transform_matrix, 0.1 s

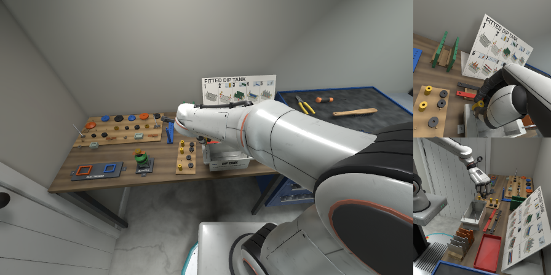R 508 165 144, 4 -2 -100, 91 -41 5, 5, tips 22 52 176, 34 80 178, 9 77 178, -14 61 80, -31 59 72. Base. Camera 19 157 710, 66 0 -75, 1 -100 0
matrix: 0.413 0.910 0.042 0.508 0.911 -0.412 -0.018 0.165 0.001 0.046 -0.999 0.144; gripper: 0.005; thumb: 0.022 0.052 0.176; index: 0.034 0.080 0.178; middle: 0.009 0.077 0.178; ring: -0.014 0.061 0.080; little: -0.031 0.059 0.072
base: 0.000 0.000 0.000

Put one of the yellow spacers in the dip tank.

matrix: 0.413 0.910 0.045 0.508 0.911 -0.413 -0.016 0.165 0.004 0.048 -0.999 0.128; gripper: 0.000; thumb: 0.023 0.069 0.170; index: 0.032 0.073 0.175; middle: 0.008 0.069 0.174; ring: -0.014 0.061 0.079
